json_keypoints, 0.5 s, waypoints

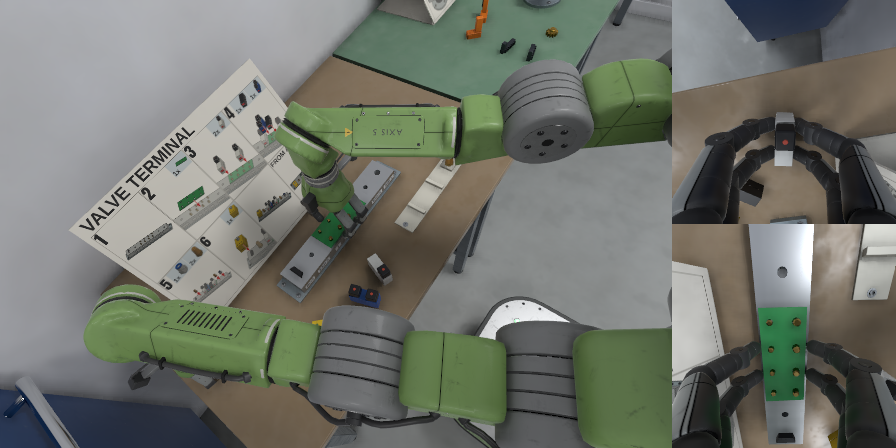R 553 106 44, 0 0 -100, -100 -2 0, 50, tips 18 -33 146, 18 33 146, -18 33 146, -18 -33 146. L 574 450 24, 0 0 -100, 98 -20 0, 15, tips 18 16 145, 18 -15 145, -18 -15 145, -18 15 145. Base. Camera 228 330 699, 42 -28 -86, -77 -61 -18
{"right": {"points": [553.2, 106.0, 163.6, 588.3, 106.9, 43.6, 518.2, 105.4, 43.6], "thumb": [18.4, -32.9, 146.3], "index": [18.4, 33.3, 146.5], "middle": [-18.4, 33.2, 146.5], "ring": [-18.4, -32.9, 146.3]}, "left": {"points": [574.2, 450.1, 143.7, 591.0, 446.7, 23.7, 557.0, 453.6, 23.7], "thumb": [18.4, 15.7, 145.2], "index": [18.4, -15.0, 145.1], "middle": [-18.4, -15.3, 145.1], "ring": [-18.4, 15.3, 145.3]}, "base": [0.0, 0.0, 0.000]}

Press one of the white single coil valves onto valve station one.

{"right": {"points": [553.3, 105.6, 165.7, 594.1, 106.6, 45.8, 512.6, 104.9, 45.7], "thumb": [18.4, -38.6, 146.3], "index": [18.4, 39.0, 146.5], "middle": [-18.4, 39.0, 146.5], "ring": [-18.4, -39.5, 146.3]}, "left": {"points": [574.2, 450.0, 144.0, 583.8, 448.0, 24.0, 564.2, 452.1, 24.1], "thumb": [18.4, -13.7, 128.9], "index": [18.4, 25.3, 119.9], "middle": [-18.4, 25.1, 119.9], "ring": [-18.4, -25.8, 119.9]}, "base": [0.1, 0.2, 0.000]}
